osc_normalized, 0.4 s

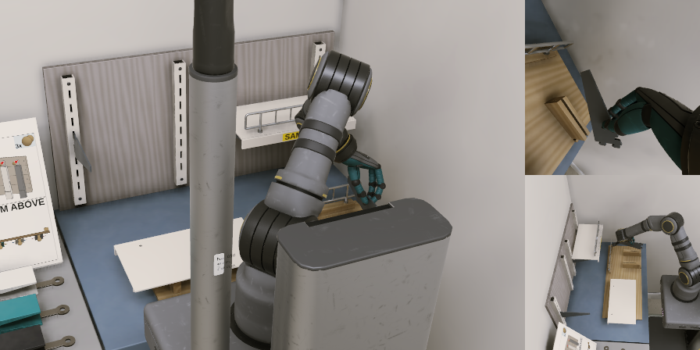R 341 -347 909, -41 0 -91, 0 -100 0, 0, tips 13 35 105, 17 46 105, 3 46 105. Base. Camera -758 430 1775, 77 -37 -53, -41 -91 4

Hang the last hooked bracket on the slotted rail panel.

[0.004, 0.002, 0.003, 0.000, 0.000, 0.000, 0.99, 0.000, 0.000, 0.000, 0.000, 0.000, 0.000, 0.000, 0.000, 0.000, 0.000, 0.000, 0.000]
